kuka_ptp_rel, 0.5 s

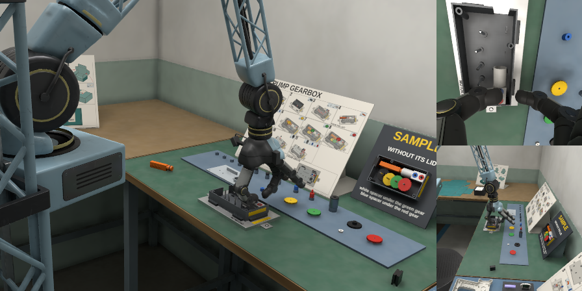R joints 20 38 -2 124 8 12 -13, 579 -200 44, 10 -3 -99, 95 -28 11, 19, tips 0 -22 158, 30 125 157, 0 20 160, -30 124 157. Torso joints 539. Camera -465 -759 579, 79 53 -32, 57 -82 5

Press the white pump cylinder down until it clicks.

PTP_REL {A1 0.21, A2 1.31, A3 0.20, A4 -0.46, A5 0.02, A6 -0.79, A7 -0.08}
